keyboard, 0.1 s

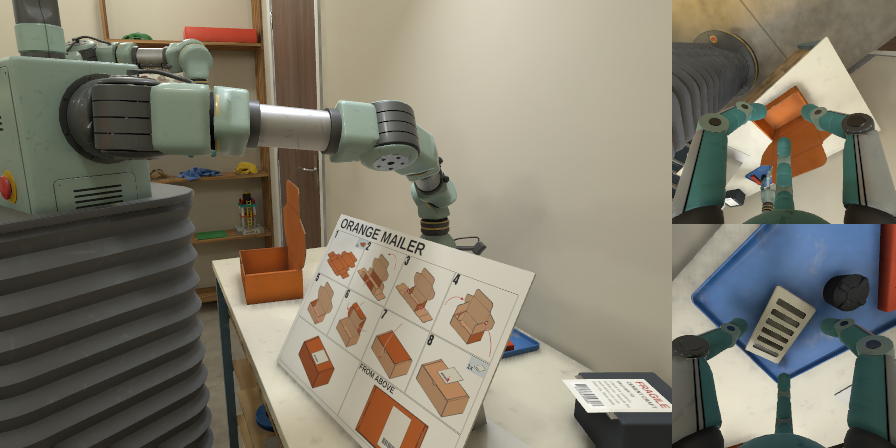R 213 399 970, 5 100 -2, -70 2 -71, 92, tips 0 -54 147, 47 27 147, -47 27 147. L -358 91 1277, 1 100 0, -16 0 99, 46, tips 0 31 146, 27 -15 146, -27 -16 147. Base. Camera 451, 0 23 97, 100 2 0

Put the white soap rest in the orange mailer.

R> f6
